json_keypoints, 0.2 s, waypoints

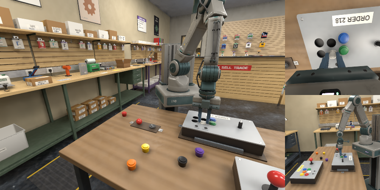R 414 -3 78, 1 0 -100, 56 83 1, 23. Base. Camera 929 -352 391, -95 10 -31, 11 99 -2
{"arm": {"points": [412.3, -3.9, 197.6, 401.7, -21.2, 77.4, 425.9, 14.4, 77.8]}, "base": [0.0, 0.0, 0.000]}

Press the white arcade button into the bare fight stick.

{"arm": {"points": [413.6, -4.0, 198.5, 397.6, -27.3, 78.3, 430.4, 20.7, 78.7]}}
